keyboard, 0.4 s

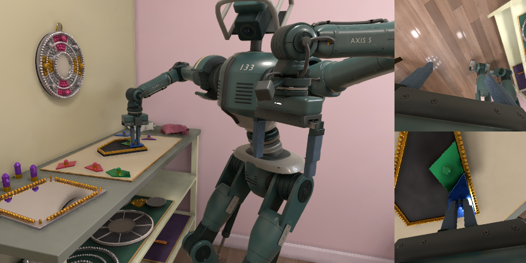R -274 355 1306, 0 100 0, 85 0 53, 14. L 163 171 521, 0 100 0, -56 0 83, 110. Base. Camera 407, 1 23 97, 100 -3 0

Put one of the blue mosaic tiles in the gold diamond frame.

R> d1 f12 x10
